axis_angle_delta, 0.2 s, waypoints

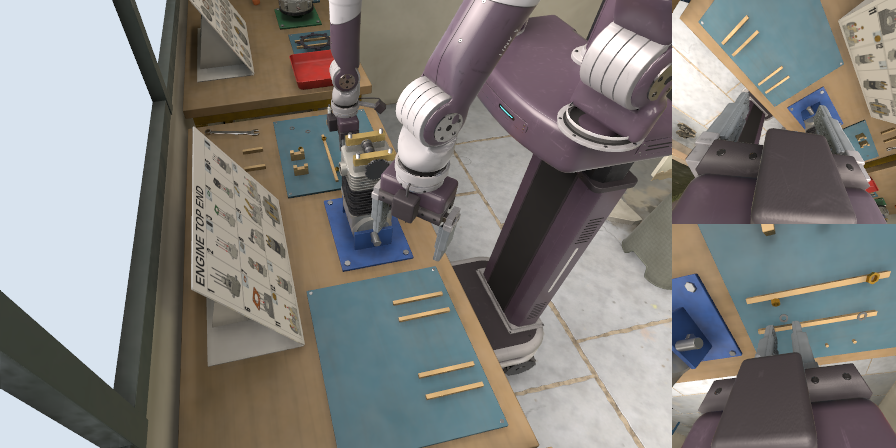R 387 -229 63, -1 0 -100, 0 -100 0, 24. L 399 268 282, 0 0 -100, 70 -72 0, 94. Base. Camera 587 657 787, -12 -65 -75, -98 21 -2

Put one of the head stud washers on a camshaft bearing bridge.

right position: 0.0 0.0 -0.8; rotation: -0.11 -0.80 0.59 0.5
left position: 0.0 0.1 0.0; rotation: 0.22 0.01 -0.97 0.3
base: 0.1 0.1 0.0
